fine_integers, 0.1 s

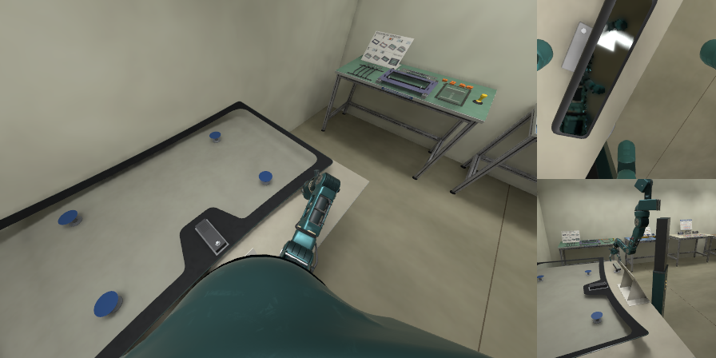R 485 -288 176, 0 -34 -94, -78 -59 21, 125, tips 0 -71 152, 61 35 152, -61 35 152. Base. Camera 104 -9 900, 60 -7 -79, -12 -99 0
48526,-28752,17575,25450,-12206,2100,12534,0,-7106,15237,6138,3544,15233,-6147,3549,15230,0,0,0

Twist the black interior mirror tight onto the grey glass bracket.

47205,-28202,15670,25028,-12538,1330,12601,0,-7084,15240,6122,3507,15220,-6068,3575,15249,1,0,-2
